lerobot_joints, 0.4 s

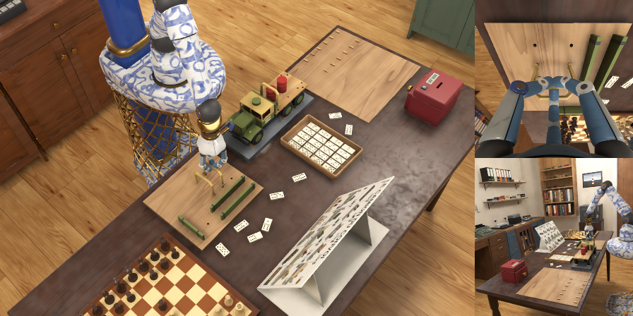R joints 26 29 0 118 -10 31 14, 425 -197 103, 1 -9 -100, 85 -52 5, 4, tips 0 -9 145, 6 2 145, -12 7 146. Torso joints 530. Base. Camera 1156 -804 1398, -42 42 -80, 76 65 -6
{"j1.pos": 26.0, "j2.pos": 29.3, "j3.pos": 0.5, "j4.pos": 117.8, "j5.pos": -9.5, "j6.pos": 30.6, "j7.pos": 13.7, "grip.pos": 3, "thumb_x.pos": 0.0, "thumb_y.pos": -8.8, "thumb_z.pos": 145.1, "index_x.pos": 6.2, "index_y.pos": 1.7, "index_z.pos": 144.5, "middle_x.pos": -12.4, "middle_y.pos": 7.3, "middle_z.pos": 146.5, "t1.pos": 529.8, "forward.pos": 0.0, "left.pos": 0.0, "turn_left.pos": 0.0}

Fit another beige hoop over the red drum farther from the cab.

{"j1.pos": 26.0, "j2.pos": 18.1, "j3.pos": 1.7, "j4.pos": 115.5, "j5.pos": -7.4, "j6.pos": 44.3, "j7.pos": 12.1, "grip.pos": 0, "thumb_x.pos": 0.0, "thumb_y.pos": 0.5, "thumb_z.pos": 140.3, "index_x.pos": -5.9, "index_y.pos": -1.2, "index_z.pos": 138.0, "middle_x.pos": 2.6, "middle_y.pos": -3.7, "middle_z.pos": 137.5, "t1.pos": 529.8, "forward.pos": 0.0, "left.pos": 0.0, "turn_left.pos": 0.0}
